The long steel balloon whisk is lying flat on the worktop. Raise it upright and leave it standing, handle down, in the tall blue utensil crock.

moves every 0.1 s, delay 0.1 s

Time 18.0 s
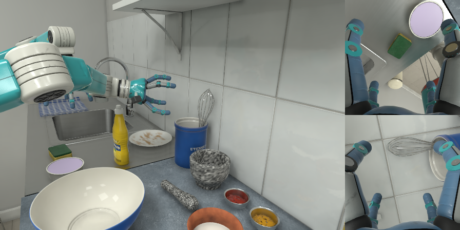C517 R497539440597517519475562574111t500437623i563500623m500562623r437500623e438511360 L409546452500600500549500413126t500573623i573500623m500427623r427500623e356505500

done
